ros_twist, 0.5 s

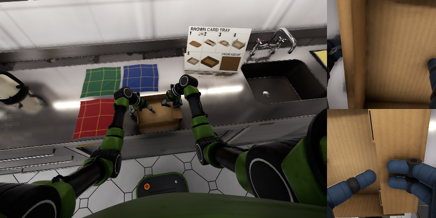R 553 -130 57, 0 2 -100, -1 -100 -2, 13, tips 0 -15 130, 12 15 131, -12 14 131. L 556 60 16, 1 0 -100, -1 -100 0, 126, tips 0 75 146, 12 -74 147, -12 -74 146. Base. Camera 96 -10 873, 48 -7 -88, -15 -99 0

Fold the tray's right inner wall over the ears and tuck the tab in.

right_twist: {linear: {x: 0.000, y: -0.020, z: 0.001}, angular: {x: 0.05, y: 0.00, z: 0.00}}
right_gripper: {position: 0.014}
right_thumb: {thumb_x: 0.000, thumb_y: 0.000, thumb_z: 0.000}
right_index: {index_x: 0.000, index_y: -0.002, index_z: 0.000}
right_middle: {middle_x: 0.000, middle_y: 0.000, middle_z: 0.000}
left_twist: {linear: {x: 0.000, y: -0.001, z: 0.000}, angular: {x: 0.00, y: 0.00, z: 0.00}}
left_gripper: {position: 0.117}
left_thumb: {thumb_x: 0.000, thumb_y: 0.000, thumb_z: 0.000}
left_index: {index_x: 0.000, index_y: 0.000, index_z: 0.000}
left_middle: {middle_x: 0.000, middle_y: 0.000, middle_z: 0.000}
cmd_vel: {linear: {x: 0.000, y: 0.000}, angular: {z: 0.000}}
